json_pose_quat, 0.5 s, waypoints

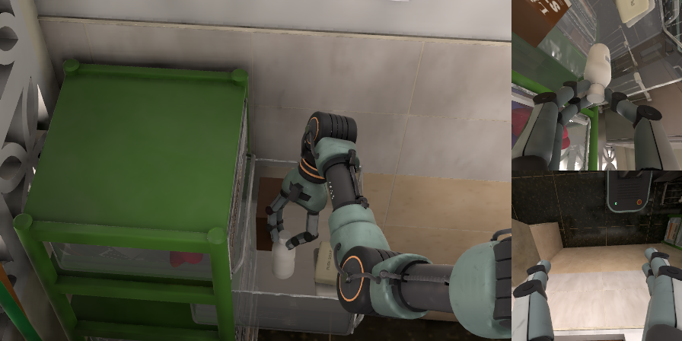R 314 -326 580, 0 0 -100, 0 100 0, 126, tips 0 -75 146, 12 74 147, -12 74 147. L 419 528 197, -36 30 -88, -63 -77 0, 13, tips 0 16 145, 12 -16 147, -12 -11 146. Camera -358 495 1476, 58 6 -81, 9 -100 -1
{"right": {"position": [0.314, -0.326, 0.580], "rotation": [0.001, 0.000, -1.000, 0.000], "gripper": 0.126, "thumb": [0.000, -0.075, 0.146], "index": [0.012, 0.074, 0.147], "middle": [-0.012, 0.074, 0.147]}, "left": {"position": [0.419, 0.528, 0.197], "rotation": [0.081, -0.914, 0.326, 0.227], "gripper": 0.013, "thumb": [0.000, 0.016, 0.145], "index": [0.012, -0.016, 0.147], "middle": [-0.012, -0.011, 0.146]}}

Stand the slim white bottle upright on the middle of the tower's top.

{"left": {"position": [0.509, 0.528, 0.317], "rotation": [0.135, -0.782, 0.584, 0.170], "gripper": 0.000, "thumb": [0.000, -0.007, 0.133], "index": [0.012, 0.005, 0.138], "middle": [-0.012, 0.005, 0.139]}}
